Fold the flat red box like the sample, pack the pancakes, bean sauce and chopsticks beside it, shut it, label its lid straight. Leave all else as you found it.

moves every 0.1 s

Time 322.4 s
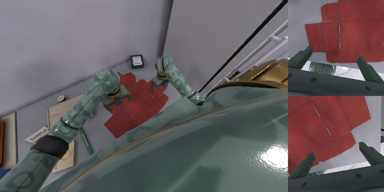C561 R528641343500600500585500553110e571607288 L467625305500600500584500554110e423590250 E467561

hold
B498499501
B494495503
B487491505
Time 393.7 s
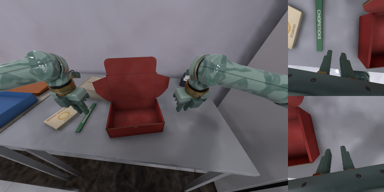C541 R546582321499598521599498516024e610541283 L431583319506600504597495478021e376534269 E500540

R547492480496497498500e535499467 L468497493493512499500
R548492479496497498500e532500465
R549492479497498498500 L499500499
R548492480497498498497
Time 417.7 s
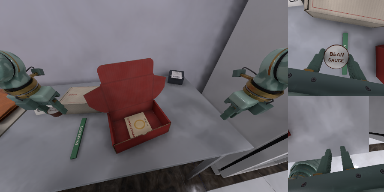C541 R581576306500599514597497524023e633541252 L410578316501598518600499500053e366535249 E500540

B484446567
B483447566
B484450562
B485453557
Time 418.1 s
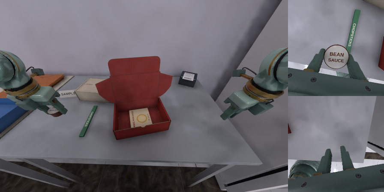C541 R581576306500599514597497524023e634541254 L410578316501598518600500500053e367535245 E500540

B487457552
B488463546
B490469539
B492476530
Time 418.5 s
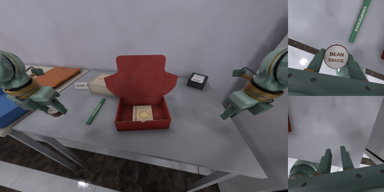C541 R581576306500599514597497524023e633541253 L410578316500598518600500500053e366535247 E500540

B494483521
B496491512
hold
hold
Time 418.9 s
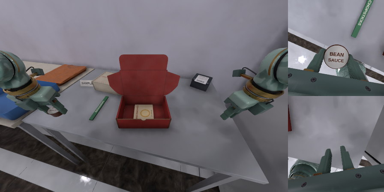C541 R581576306500599514597497524023e632541252 L410578316500598518600500500053e365535249 E500540

hold
hold
hold
hold
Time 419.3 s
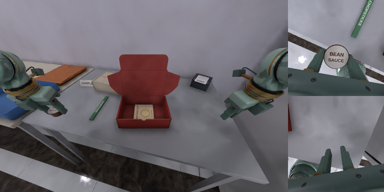C541 R581576306500599514597497524023e633541252 L410578316500598518600500500053e366535249 E500540

L520501506
L540501512
L550502516
L550502516
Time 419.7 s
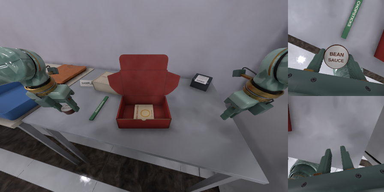C541 R581576306500599514597497524023e632540252 L424578320500598518600500500053e371532261 E500540

L549502515
L549502515
L549502515
L549502515
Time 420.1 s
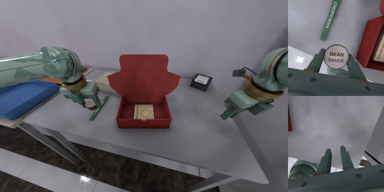C541 R581576306500599514597497524023e633540252 L442579326500598518600500500053e384529277 E500540

L549502515
L549502515
L549502515
L549501516
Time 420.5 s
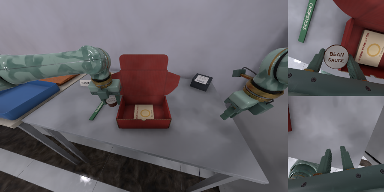C541 R581576306500599514597497524023e633540252 L463581332500598518600500500053e401527290 E500540

L549501516
L549502516
L548502515
L545501514
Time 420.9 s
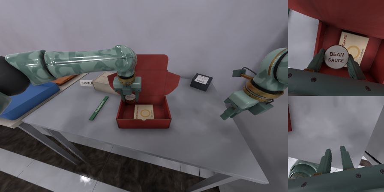C541 R581576306500599514597497524023e633540252 L487582339500599517600500500053e421527298 E500540

L529500509
hold
L500499501
hold
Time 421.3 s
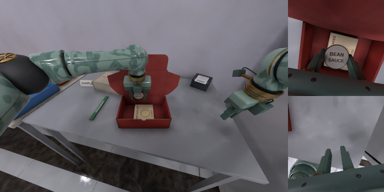C541 R581576306500599514597497524023e633541252 L494582341500598518600500500053e429528300 E500540

L500502500
L500518499
L500535499
L501542499
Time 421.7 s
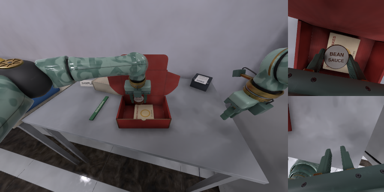C541 R581576306500599514597497524023e633541252 L494590341500598518600500500053e429532300 E500540

L501539500
L500530499
L500520499
L500509499
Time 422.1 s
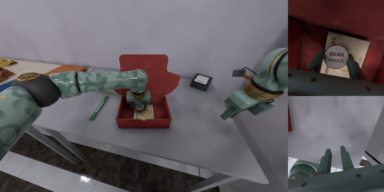C541 R581576306500599514597497524023e633540252 L494603341500598518600500500053e429540301 E500540

hold
hold
L500500500500500500513
L500499500
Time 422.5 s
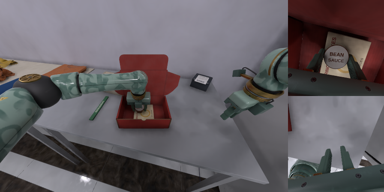C541 R581576306500599514597497524023e633541252 L495604342500598518600500500066e429541301 E500540

hold
hold
L499489499
L499471499
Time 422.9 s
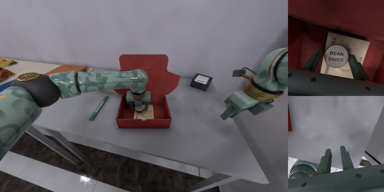C541 R581576306500599514597497524023e633541252 L494602341501598518600500500066e429540301 E500540

L498457499
L496453499
L485462500499501500500
L468476501498502500500
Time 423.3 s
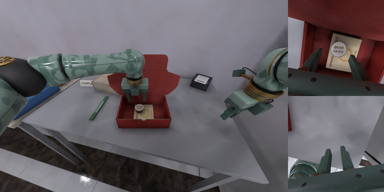C541 R581576306500599514597497524023e632541252 L491585341501598518600499499066e426529299 E500540

L454489501497502500500
L449496500497502500500
L448499500497502501500
L448500500496502501500
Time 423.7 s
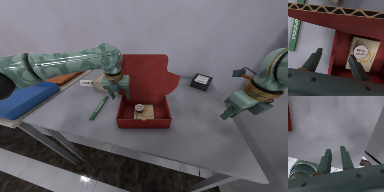C541 R581576306500599514597497524023e633541252 L471582342501599514600499496066e410529295 E500540

L448500500496502501500
L448500500497502500500
L449500501497502500500
L449500501497503501500
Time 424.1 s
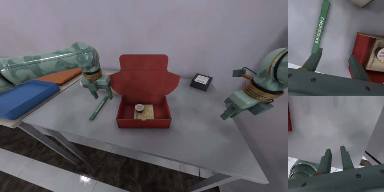C541 R581576306500599514597497524023e633541252 L447582343502600509600499492066e396531288 E500540

L449500502497503501497
L449499505496502501500
L464499514496503501487
L493500526496503501500
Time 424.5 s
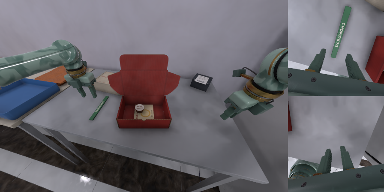C541 R581576306500599514597497524023e633541252 L430582346501600504599499488050e390533283 E500540

L510500527497502501500
L510499515
hold
L500499499
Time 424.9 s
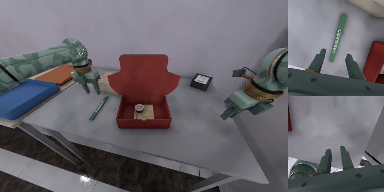C541 R581576306500599514597497524023e633541252 L432582353501600501599499486050e397533289 E500540

hold
L501512500500501500500
L501533500500502500500
L500548500500502500500
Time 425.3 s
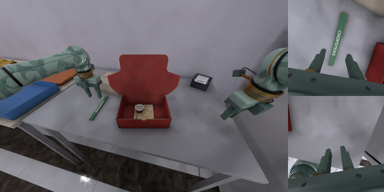C541 R581576306500599514597497524023e633541252 L432591353500600501599500485050e397537289 E500540

L500549500500502500500
L500542500
L501534499
L501524499
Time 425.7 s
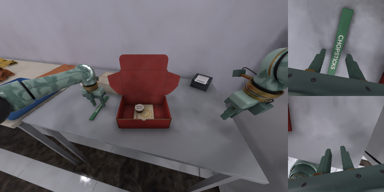C541 R581576306500599514597497524023e633541252 L432609353500600501599500483050e397546289 E500540

hold
L500501500
hold
L500499499500501500469
